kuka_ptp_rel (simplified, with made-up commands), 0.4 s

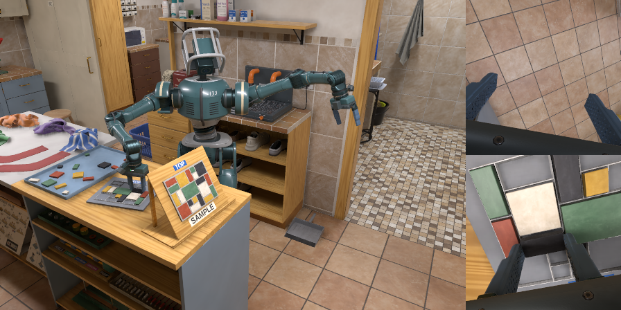R joints 77 42 -82 77 -99 87 48, 545 -264 900, 0 0 -100, -22 -98 0, 50. L joints -23 116 25 57 94 -88 -82, 417 693 1183, 13 34 -93, 85 45 28, 110. Torso joints 405. Base. Camera 1945 214 1756, -90 -2 -44, -3 100 0

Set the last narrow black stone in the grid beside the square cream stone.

R: PTP_REL {A1 -0.22, A2 -0.11, A3 -0.31, A4 0.10, A5 -0.55, A6 -0.31, A7 0.29}
R: GRIP(65.4)
